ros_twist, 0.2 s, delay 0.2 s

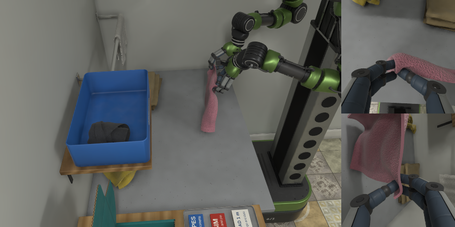R 359 -76 233, 76 21 -61, 63 0 78, 0, tips 0 -6 141, 12 7 144, -12 6 144. L 364 85 240, 48 0 -87, 0 -100 0, 0, tips 0 7 142, 12 -10 145, -12 -9 145. Base. Camera 574 1041 1001, -1 -73 -68, -100 4 -3

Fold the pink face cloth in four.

right_twist: {linear: {x: 0.138, y: 0.000, z: -0.114}, angular: {x: -0.03, y: 0.20, z: 0.00}}
right_gripper: {position: 0.000}
right_thumb: {thumb_x: 0.000, thumb_y: 0.000, thumb_z: 0.000}
right_index: {index_x: 0.000, index_y: 0.000, index_z: 0.000}
right_middle: {middle_x: 0.000, middle_y: 0.000, middle_z: 0.000}
left_twist: {linear: {x: 0.134, y: -0.001, z: -0.115}, angular: {x: -0.01, y: 0.19, z: 0.00}}
left_gripper: {position: 0.000}
left_thumb: {thumb_x: 0.000, thumb_y: 0.000, thumb_z: 0.000}
left_index: {index_x: 0.000, index_y: 0.000, index_z: 0.000}
left_middle: {middle_x: 0.000, middle_y: 0.000, middle_z: 0.000}
cmd_vel: {linear: {x: 0.000, y: 0.000}, angular: {z: 0.00}}
